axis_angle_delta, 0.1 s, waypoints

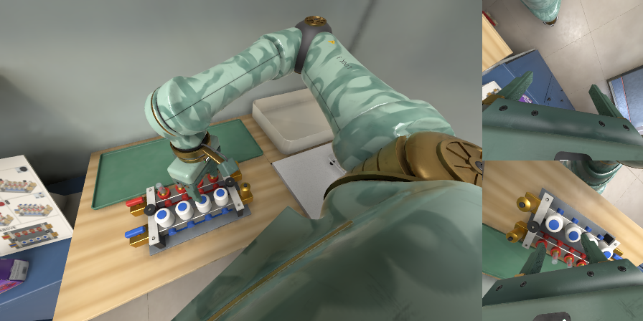R 328 -129 1062, 0 -2 -100, -43 90 -1, 68. L 204 463 1123, 0 1 -100, -50 87 0, 110. Base. Head -42 50. Camera 111 -51 1408, 48 -43 -77, -67 -74 0

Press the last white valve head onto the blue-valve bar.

right position: 0.7 -2.2 1.4
left position: 0.0 0.0 0.0; rotation: -0.18 -0.33 -0.93 0.7
base: 0.0 0.0 0.0
head: 0.7 -0.3
